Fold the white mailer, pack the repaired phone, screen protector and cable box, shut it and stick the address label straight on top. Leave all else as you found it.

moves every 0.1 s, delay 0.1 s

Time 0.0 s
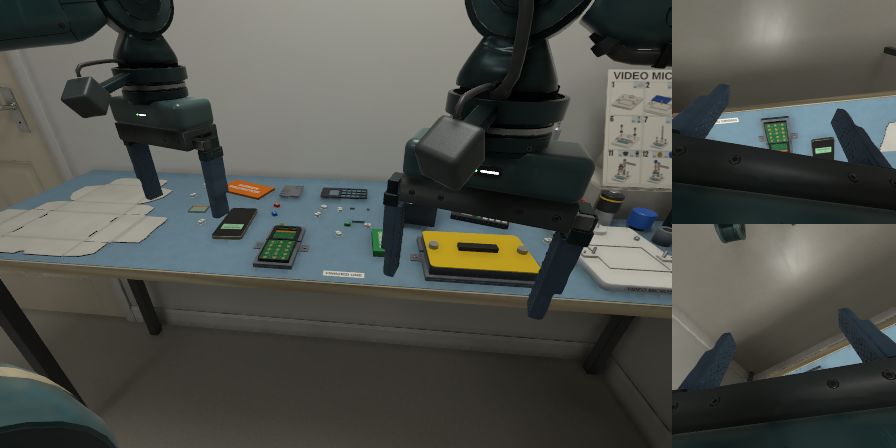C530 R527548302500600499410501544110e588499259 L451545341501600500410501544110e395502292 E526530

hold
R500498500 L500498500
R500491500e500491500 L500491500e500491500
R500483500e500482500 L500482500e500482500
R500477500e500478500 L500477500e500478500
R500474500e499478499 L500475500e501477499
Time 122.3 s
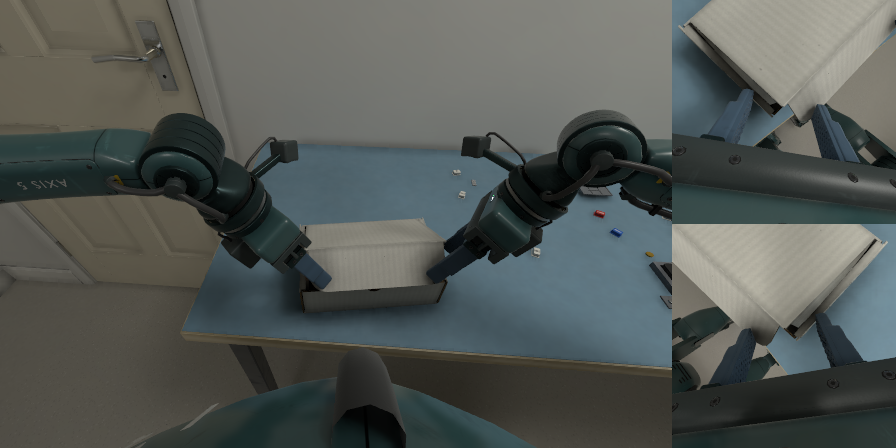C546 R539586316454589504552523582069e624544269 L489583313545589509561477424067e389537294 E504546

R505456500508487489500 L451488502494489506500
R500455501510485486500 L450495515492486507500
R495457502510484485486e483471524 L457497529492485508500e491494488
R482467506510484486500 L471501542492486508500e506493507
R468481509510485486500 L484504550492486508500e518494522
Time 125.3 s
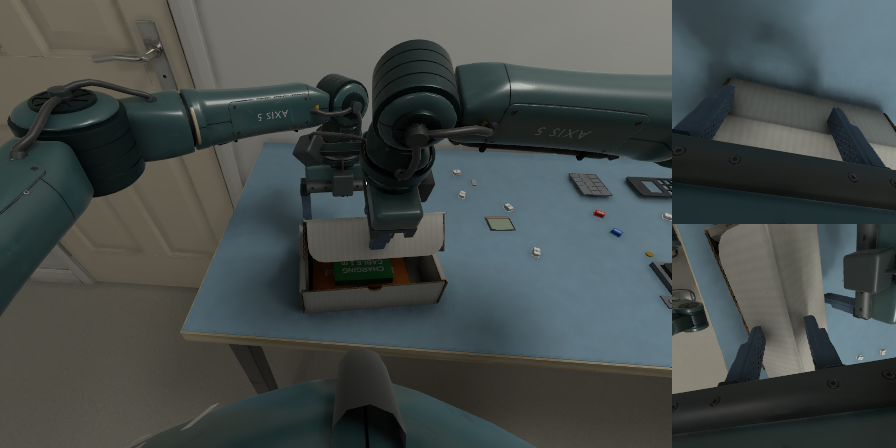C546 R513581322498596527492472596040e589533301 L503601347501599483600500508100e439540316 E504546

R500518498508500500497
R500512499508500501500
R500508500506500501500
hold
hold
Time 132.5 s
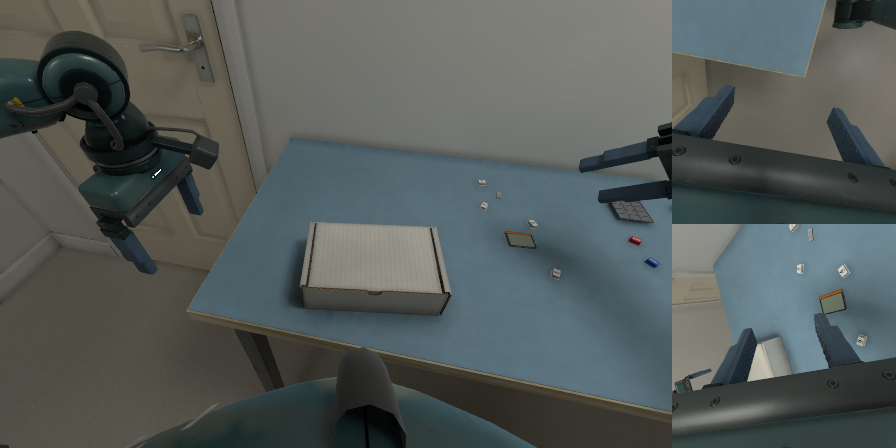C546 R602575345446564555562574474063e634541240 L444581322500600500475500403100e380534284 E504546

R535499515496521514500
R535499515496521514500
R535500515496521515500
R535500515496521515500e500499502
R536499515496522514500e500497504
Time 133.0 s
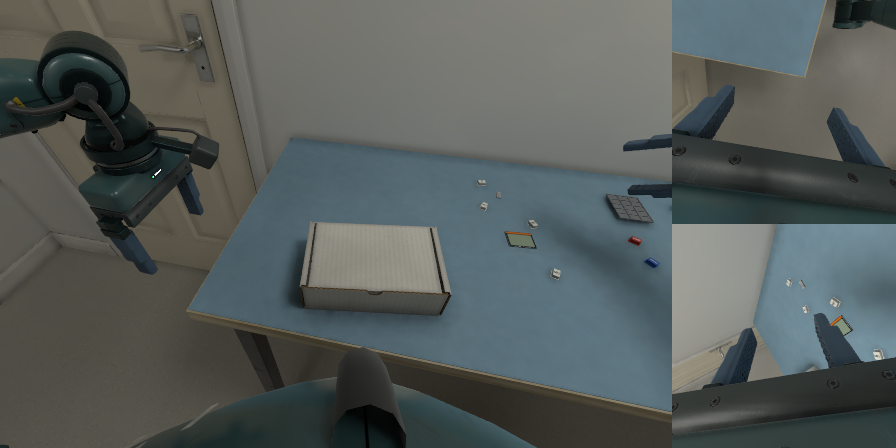C546 R620575353454556569528583451063e634541241 L444581322500600500475500403100e380534284 E504546

R536499515496522514500
R534501513496520514500
R521501507498512508500
hold
hold
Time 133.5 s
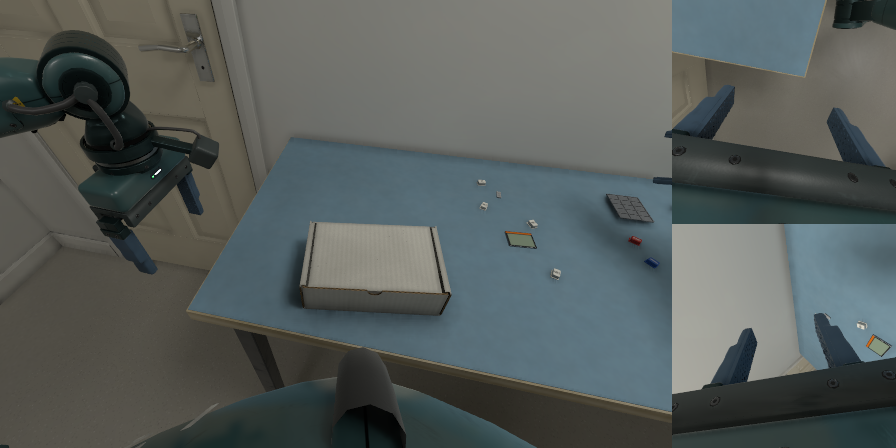C546 R635575359466552579493582443063e633541243 L444581322500600500475500403100e380534284 E504546

R499500500500500500500
hold
B500498498
R500500500 B500493495
R501501500 B500488492
B500484489
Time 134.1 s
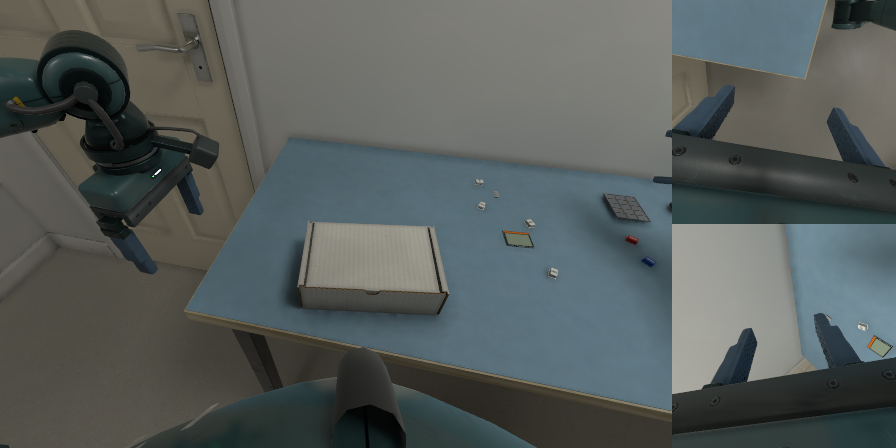C546 R635574359467552579493582443063e635541243 L445581322500600500475500403100e381534284 E504546

B500480486
B499476484
B499473482
B499470479
B499468477
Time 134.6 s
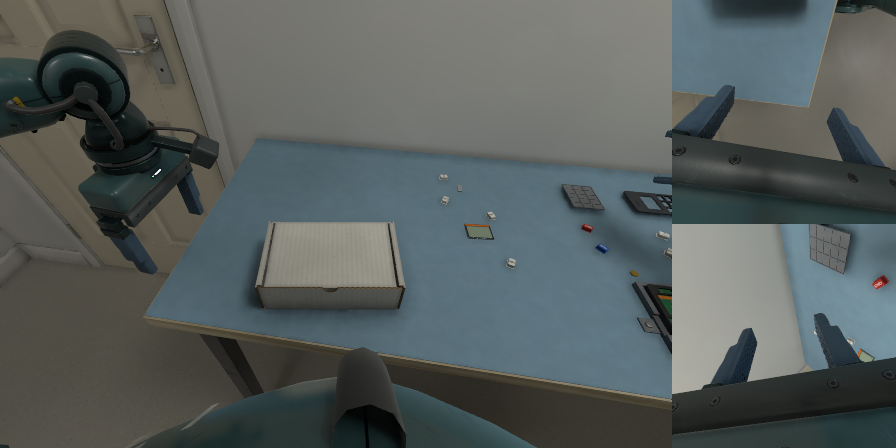C546 R635575359467552579493582443063e636542242 L444581322500600500475500403100e382534285 E504546

B499466476
B499464475
B499464474
B499464474
B499464475
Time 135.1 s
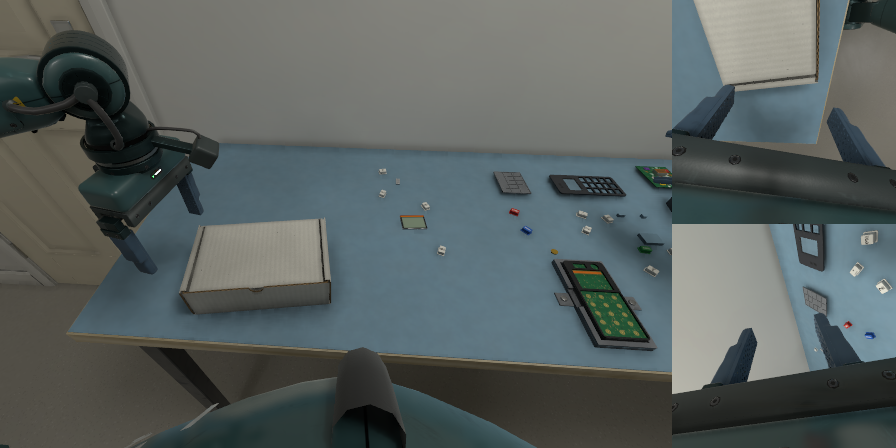C546 R635575359466552579493582443063e636541242 L444581322500600500475500403100e383534285 E504546

B499465476
B499467477
B499469478
B499472480
B500475482
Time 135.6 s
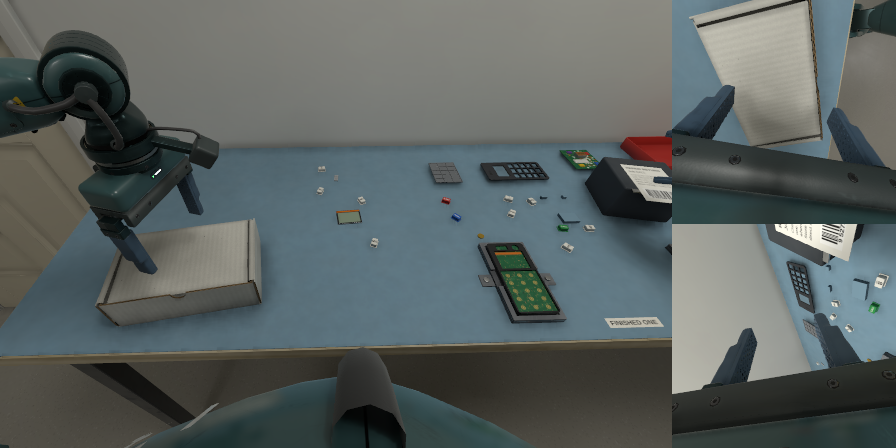C546 R635575359466552579493582443063e635542242 L444581322500600500475500403100e382534284 E504546

B500478485
B500482488
B500487490
B500492494
B500496497
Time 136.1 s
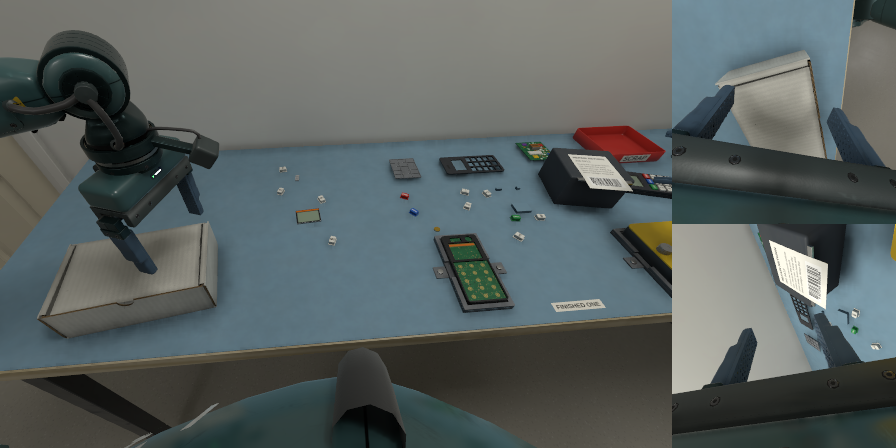C546 R635575359466552579493582443063e634542243 L444581322499600500475500403100e380534284 E504546

hold
hold
R497513504500500500487
R494527508
R493532511
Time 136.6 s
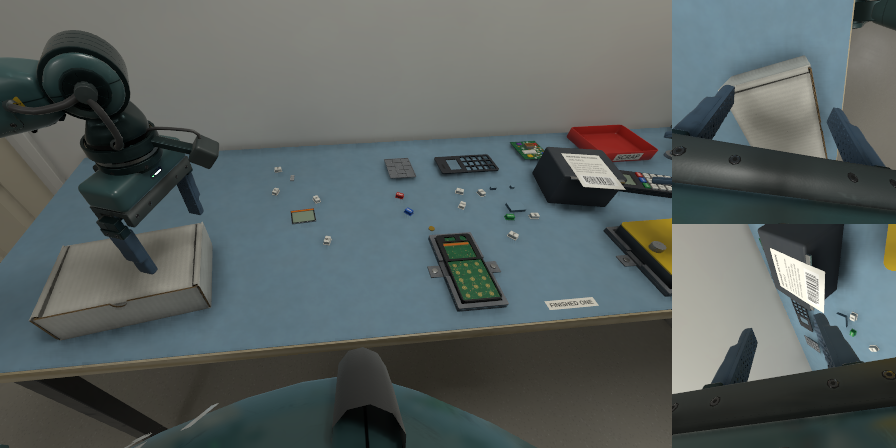C546 R634579360466552579493582443053e633543246 L444581322500600500475500403100e380534284 E504546

R493530513
R491526517
R491522520
R492516518
R494510514
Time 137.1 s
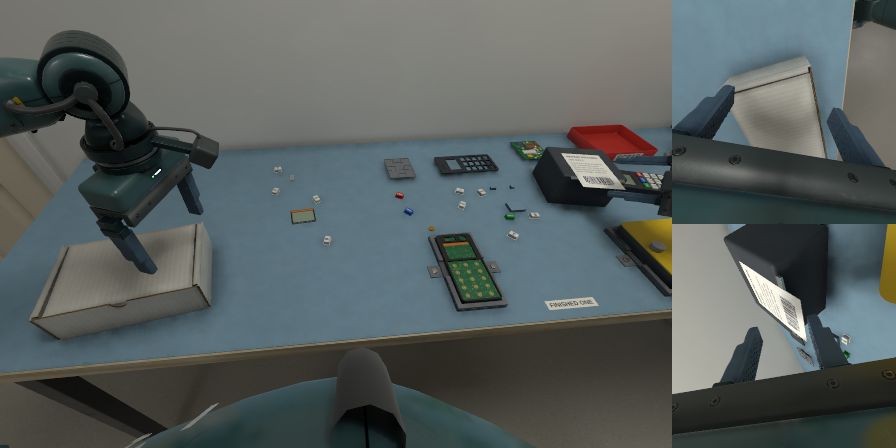C546 R629593369466552579493582443050e630550255 L444581322500600500475500403100e380534284 E504546

R497504507
R499500501500501500460
R500497498500501500460
R500496497500500500460
R500496497500500500461
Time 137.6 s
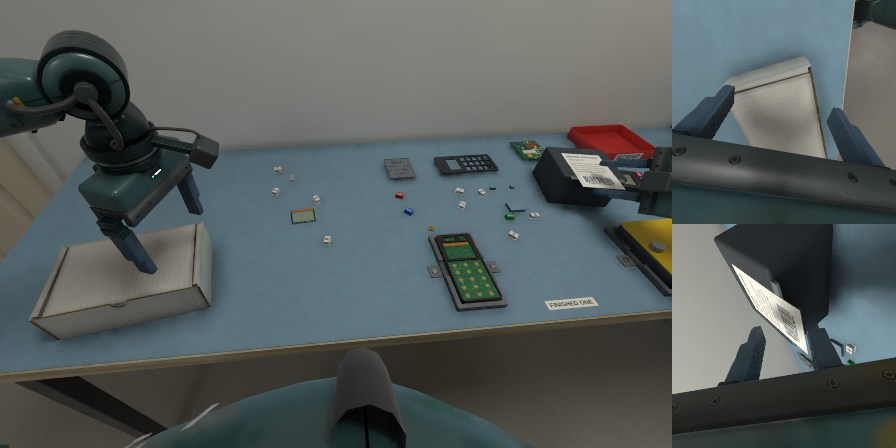C546 R628594371467552579493582443034e629550256 L444581322500600500475500403100e380534284 E504546

R500496498
R500497499
hold
hold
hold
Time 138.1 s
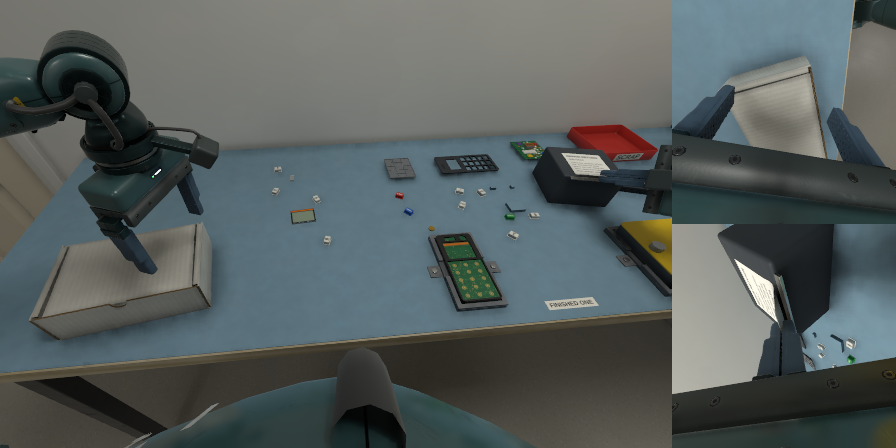C546 R628593370467552579493582443000e630549255 L444581322500600500475500403100e380534284 E504546

hold
R500495498
R500490496
R500484493
R499476492
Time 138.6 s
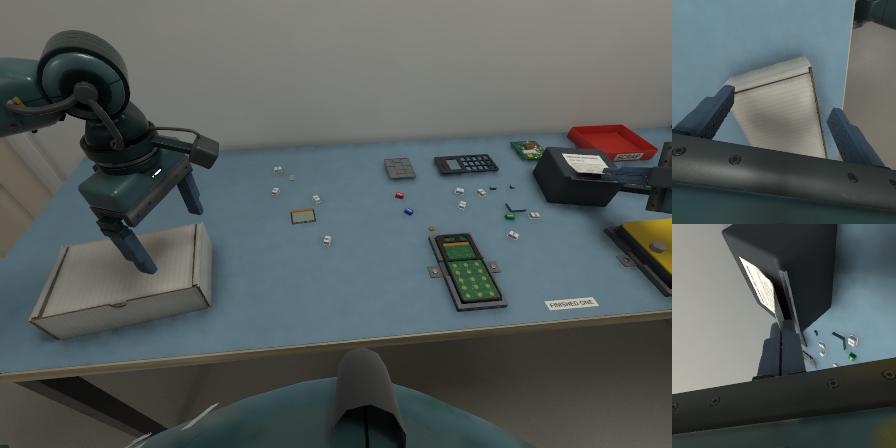C546 R628590369467552579493582443000e631547253 L444581322500600500475500403100e380534284 E504546

R495465492
R490456491500499500500
R475464490500498500500
R459480489500495500500
R449491490502489501500
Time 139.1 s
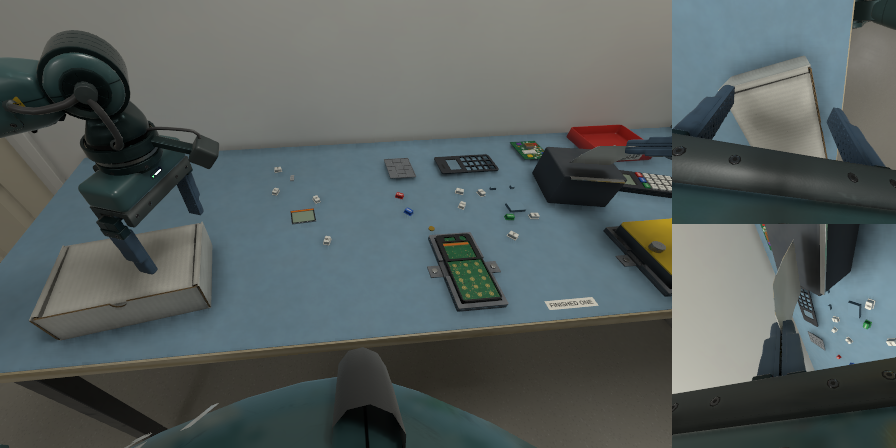C546 R619572364465552578494582443000e633541246 L444581322500600500475500403100e380534284 E504546

R445497490503483502500
R443500490503480503500
R442501490502479503500
R443500489503479502500
R444500488503479502500e496503515
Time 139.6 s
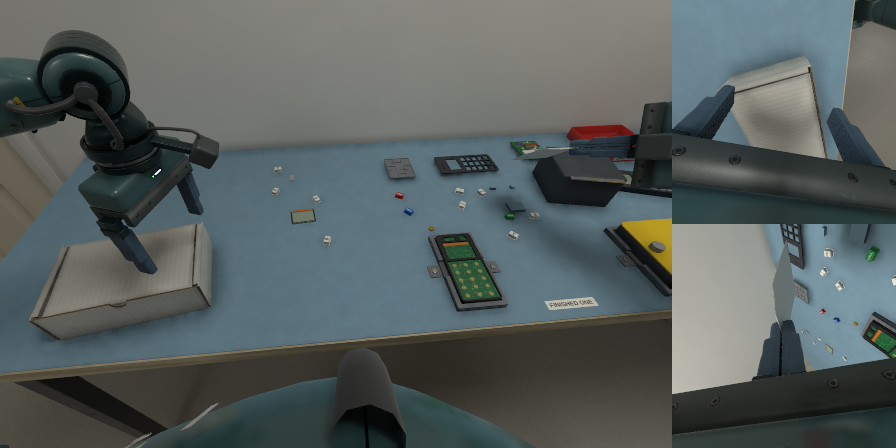C546 R589570358439547564509585447000e632543249 L444581322500600500475500403100e380534284 E504546

R444500488503479502500
R445499489503480503500
R445501488502480503500
R445500488503480502500
R446500488503480502500
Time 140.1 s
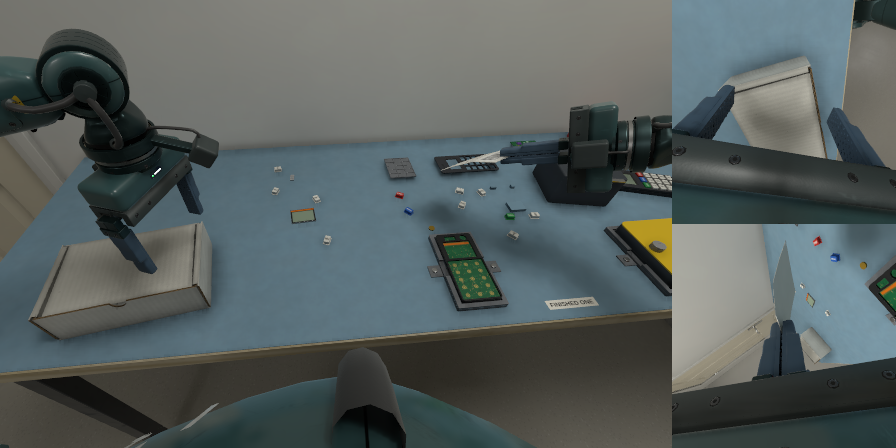C546 R558570352417540538524588459000e628547261 L444580322500600500475500403100e380534284 E504546

R446500487503479502500
R447501487503480502500
R447501487503480503500
R447500487503480503500
R447500487503480502500
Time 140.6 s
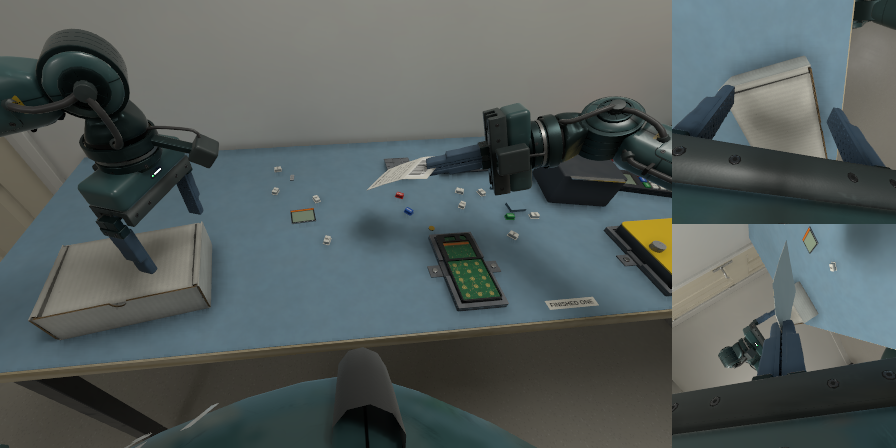C546 R528570344406535505532591476000e616553279 L444580322500600500475500403100e380534284 E504546

R447500487503480502500
R448501487503480502500e461503533
R448501487503480502500
R453500488502482502500
R471500493501489501500
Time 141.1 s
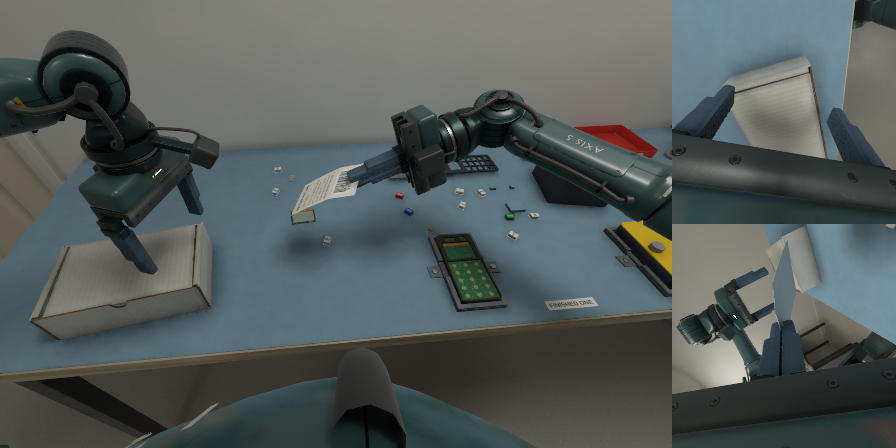C546 R499571337410531470534594494000e593556296 L444581322500600500475500403100e380534284 E504546

R491500498
hold
R501500500
hold
B500504506
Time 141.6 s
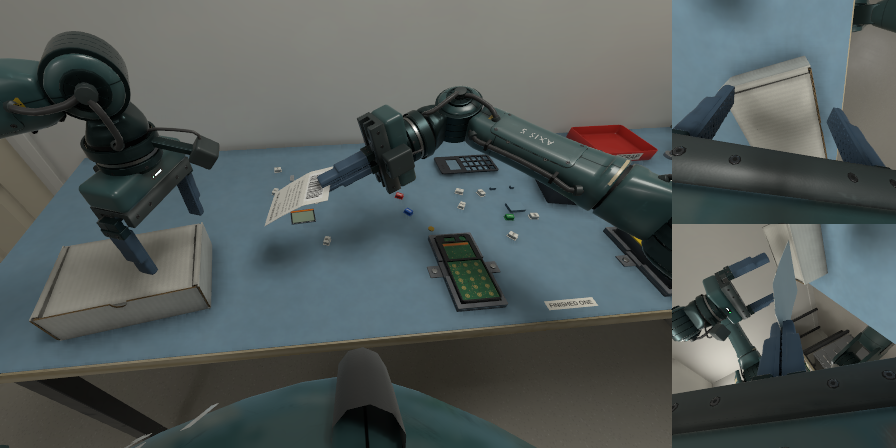C546 R494571336412531465534594497000e591556298 L444581322500600500475500403100e380534284 E504546

B500510516
B500517528
B500524538
B500529545
B500531549
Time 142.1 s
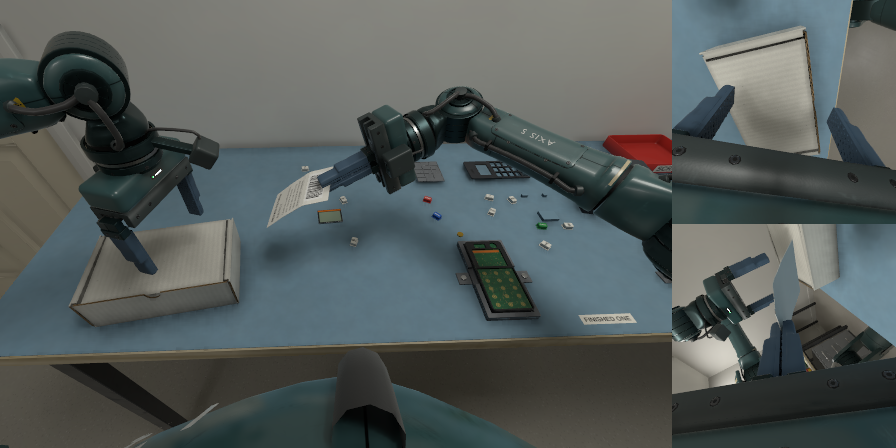C546 R494571336412531465534594497000e591556297 L444581322500600500475500403100e380534283 E504546

B499532551
B499532550
B499529545
B500525539
B500519530
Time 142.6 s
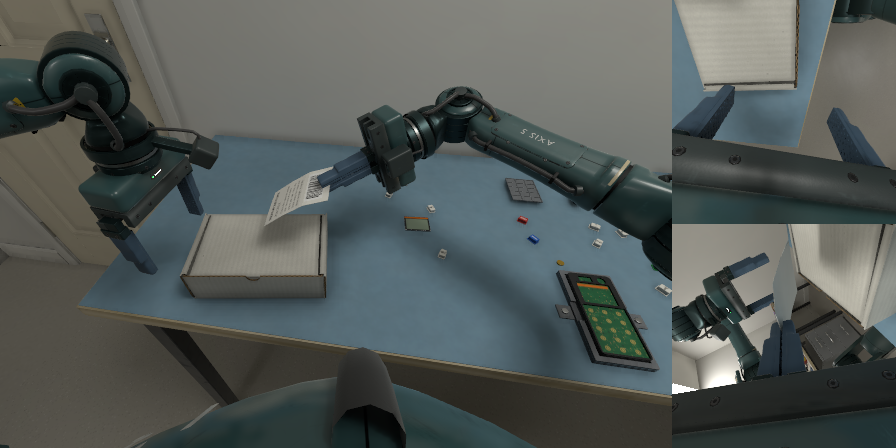C546 R494571336412531465534594497000e589556299 L445581322500600500475500403100e378534282 E504546

B500512520
hold
hold
hold
hold
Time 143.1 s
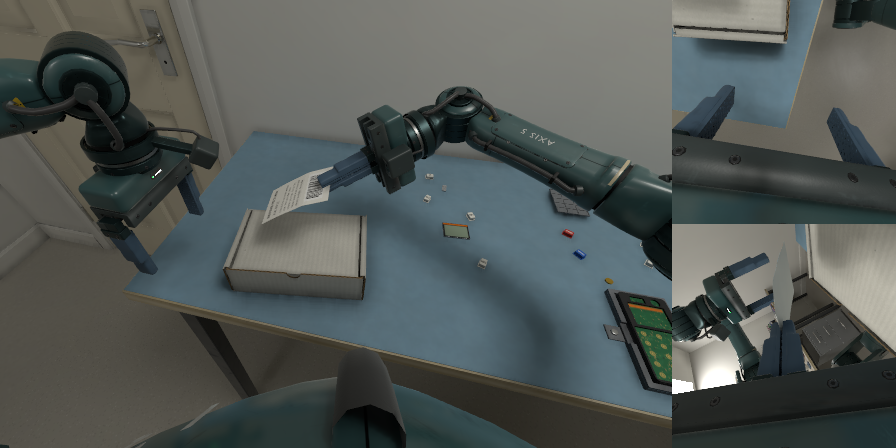C546 R494571336412531465534594497000e591556297 L444581322500600500475500403100e380534284 E504546

hold
hold
hold
L510497509500513500460
R499502500 L521494517500526500460
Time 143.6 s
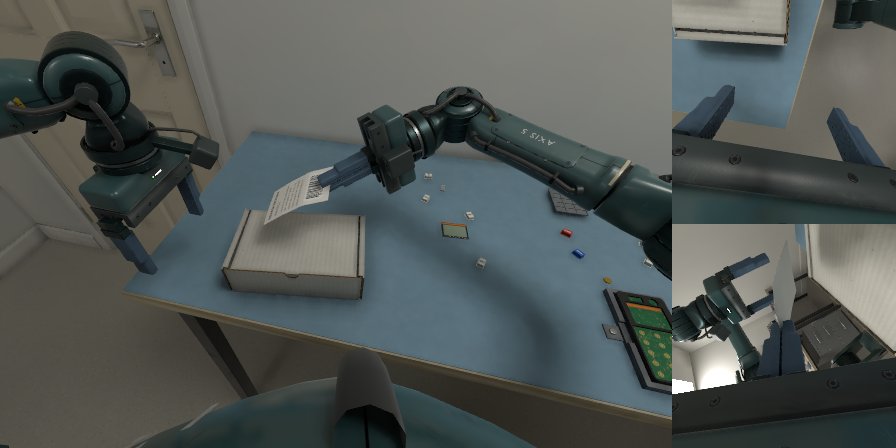C546 R494571336412531465534594497000e591556298 L445581322500600500472500404100e381534286 E504546

R498510499 L525493520500530500460
R495520498 L525493520500530500460
R493524497 L526496518500530500460
R494524497 L527499516500530500460
R497519498 L529503513500530500466
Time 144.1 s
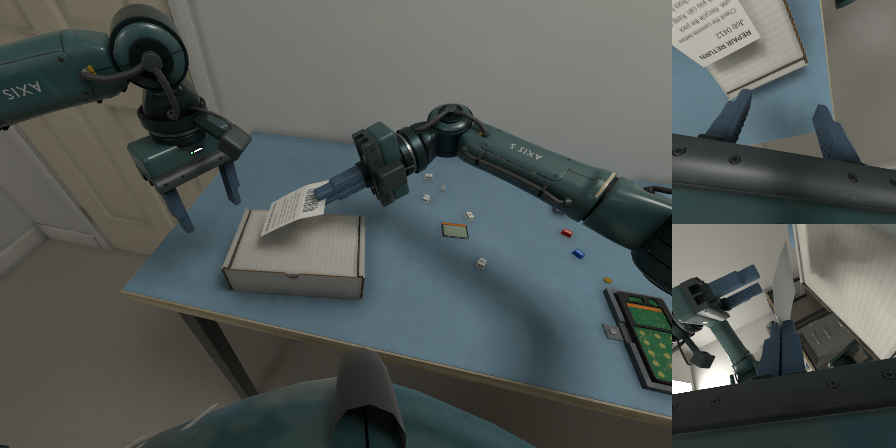C546 R492581335412531465534594497000e589561297 L461578333500600500421500439053e394533299 E504546

R499515499 L529507509500530500500
R502514500 L529512505500530500500e522502515
R505515500 L528514501500530500500e521502513
R508516500 L528516499500531500500
R509516500 L525518499500528500500
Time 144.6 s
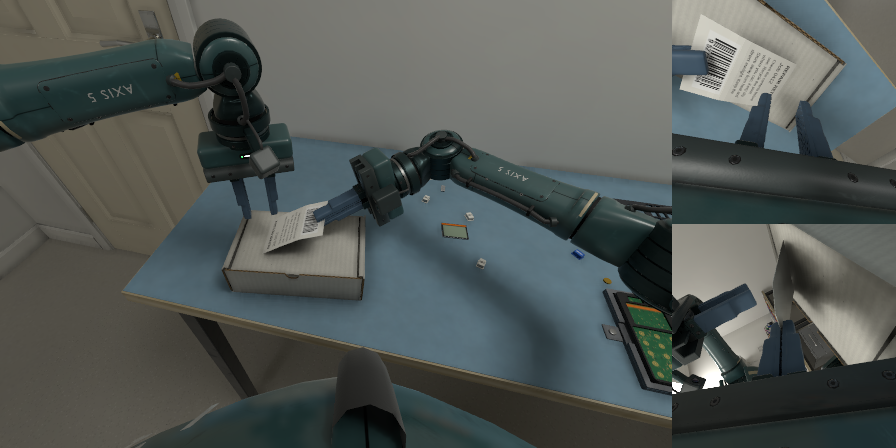C546 R493588334412531465534594497000e589565295 L475583336499600500401500487028e407535307 E504546

R507515500 L516520499500517499500
R505513500 L505522499
R502507500 L500522499500501500500
L499518500
R500501499500499500500 L500513500
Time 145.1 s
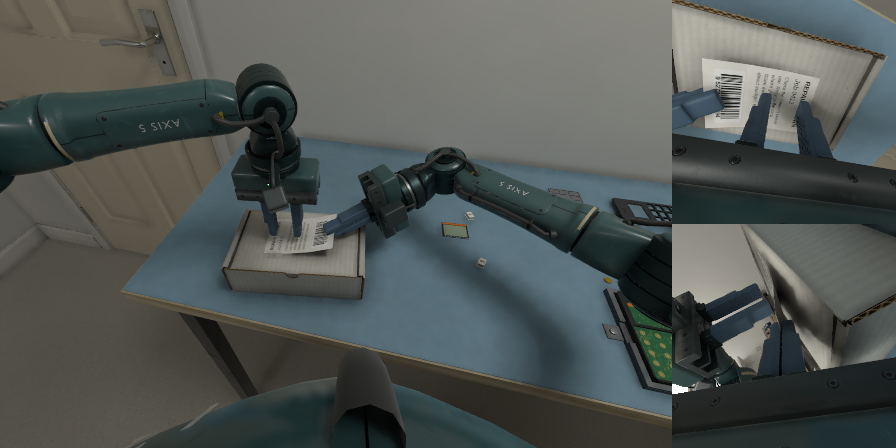C546 R496594334412531465534594497000e589567294 L481595335500600500400500509028e410540309 E504546

R500500499500499500513 L499508500
R499497499 L499506500
R499496500
R501497500
R502498500
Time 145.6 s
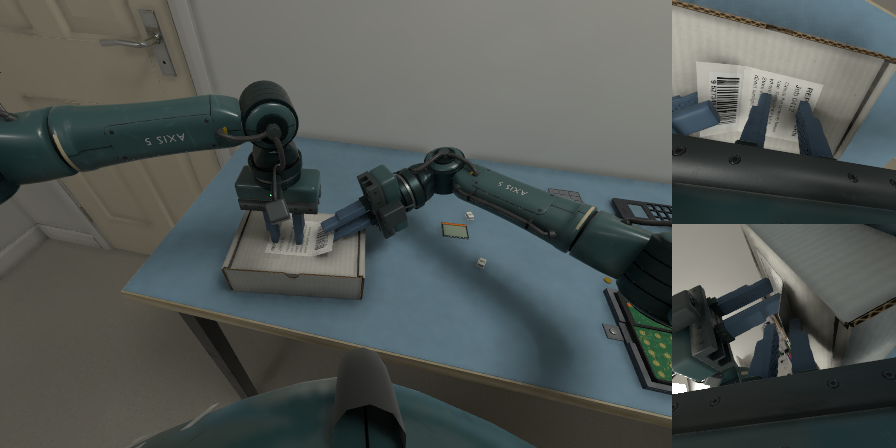C546 R496594334412531464534594497013e589567295 L481597335500600501400500509028e410541309 E504546

R507499500
R515498499
R523495499
R529492498 L499501500
R534486497 L500495500
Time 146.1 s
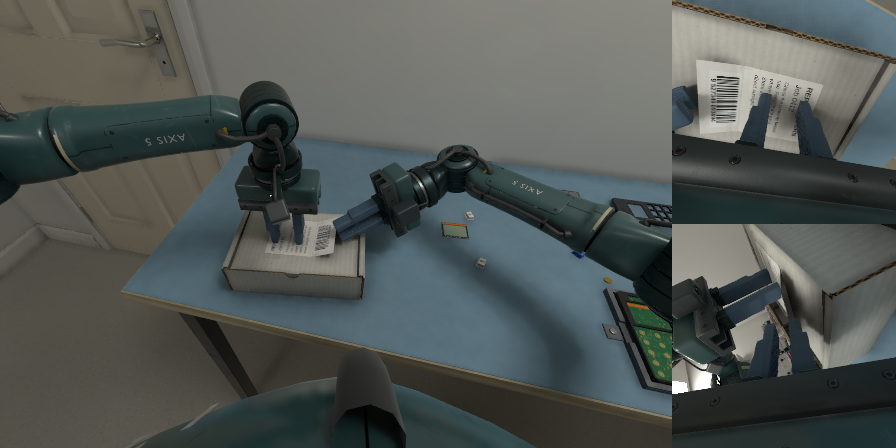C546 R504592334412531465534594497013e596565291 L481597335500600501400500509028e410541309 E504546

R535479495 L503488500
R534475491 L517489499
R532474486501500500540 L528495498
R529473482500500500540 L522504499
R526472478500500500540 L510510499
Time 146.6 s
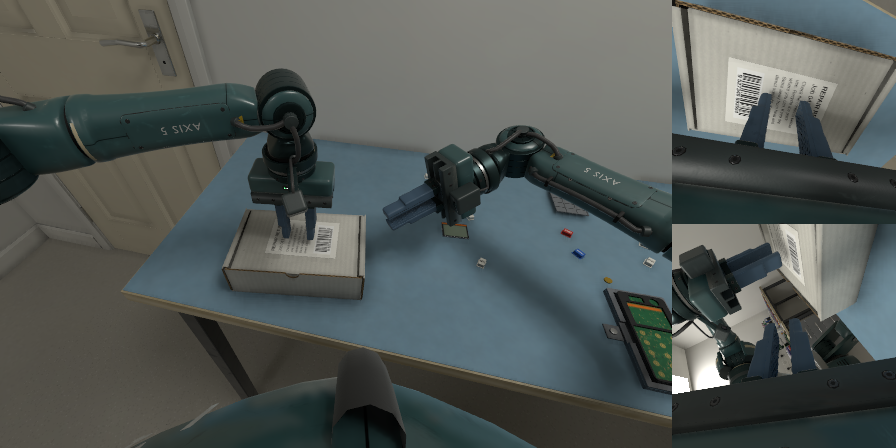C546 R523578327412531465534594497025e610559282 L489594335500600500400500508028e417540312 E504546

R523472476500499500535 L502510499
R523471476e523483477 L500507500
R524472476 L500504500
R521475478 L499499500
R513485487 L499483500
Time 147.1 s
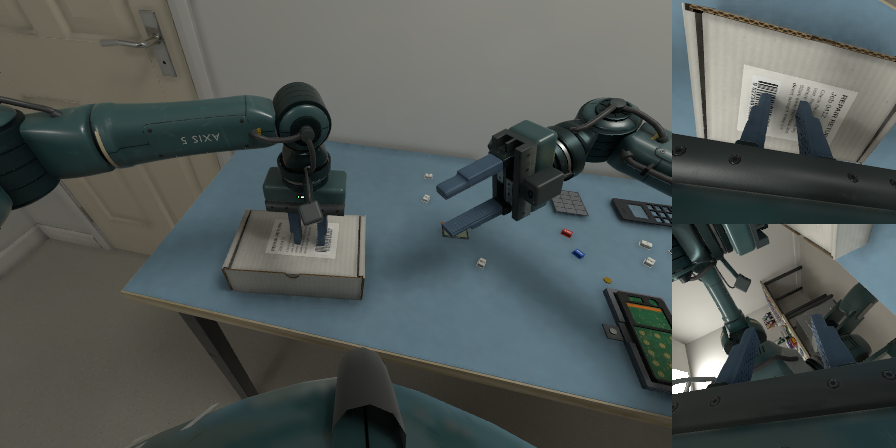C546 R535564316412531465534594498060e623551269 L490597335500600500400500508028e418541312 E504546

R504495495 L496464500
L486458497
L476463494500500500532
R500500501 L466474492
L460484490499500500500
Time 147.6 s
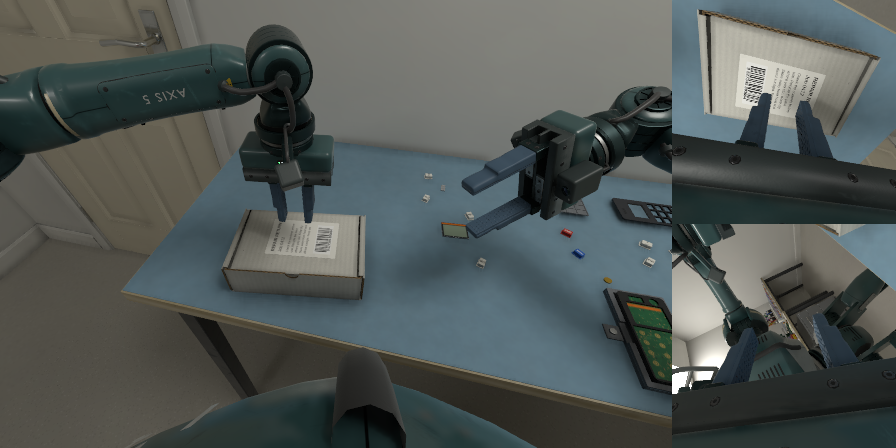C546 R537561313412531465534594497060e624550268 L482579333500600501400500508035e409533308 E504546

L456488489
L455489490
L456491490e465497473
L456491489e466496470
L456490489
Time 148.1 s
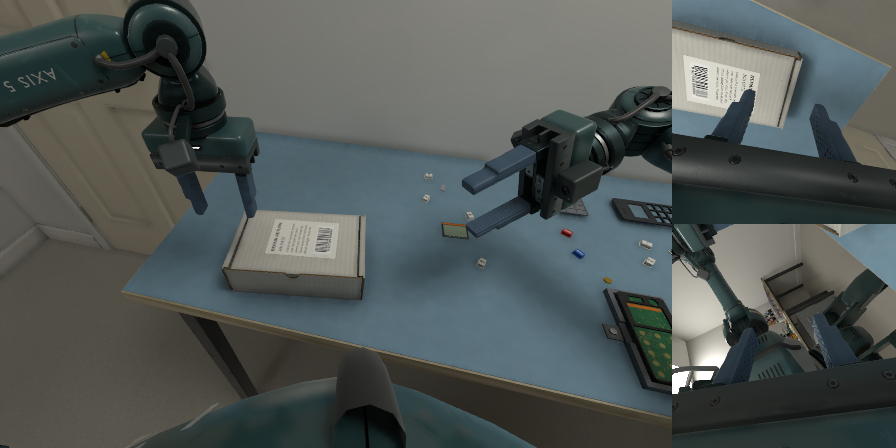C546 R537561313412531465534594497060e624550268 L458573327500600500400500508060e389531293 E504546

L456490490
L455491489
L459491490
L475494494
hold
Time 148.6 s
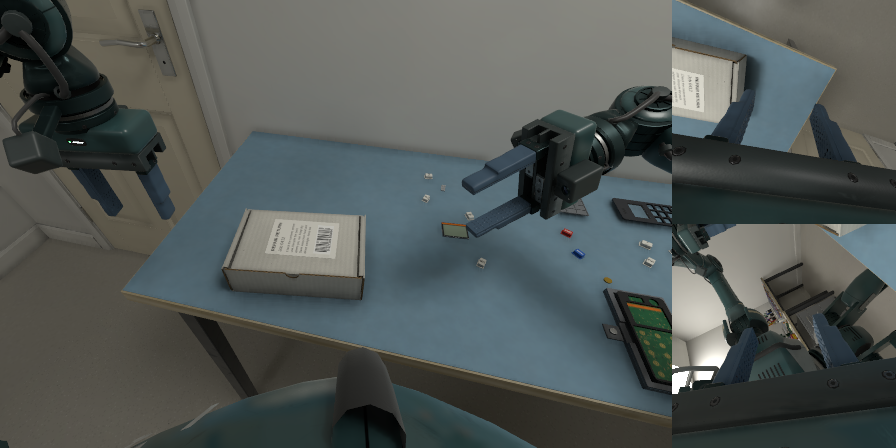C546 R537561313412531465534594497060e624550268 L435568322500600501400500508060e376532277 E504546

hold
hold
hold
hold
hold
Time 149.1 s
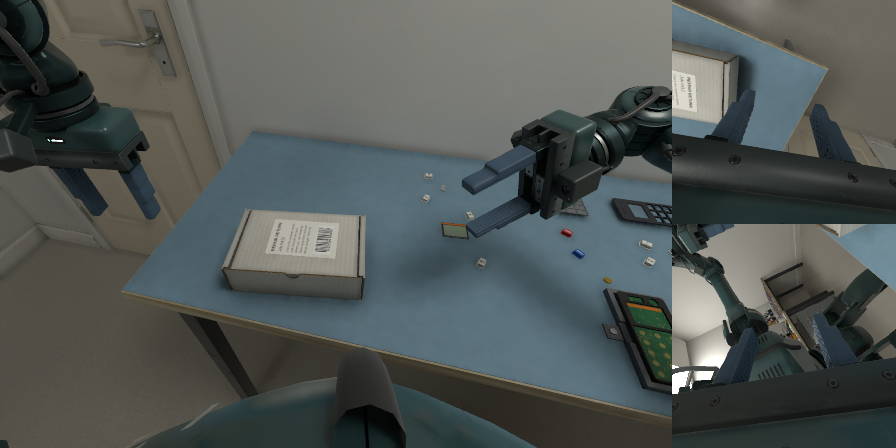C546 R537561313412531465534594497060e624550268 L434568321500600500400500508060e376532277 E504546

hold
hold
hold
hold
hold
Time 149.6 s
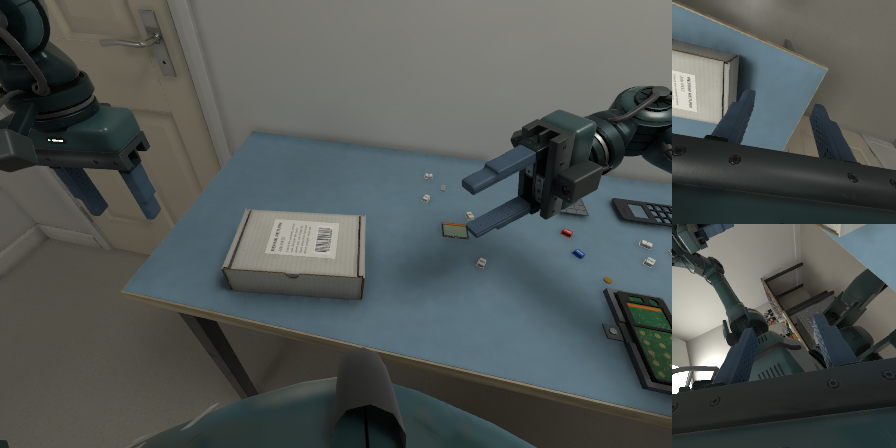C546 R537561313412531465534594497060e624550268 L434568321500600500400500508060e376532277 E504546

done
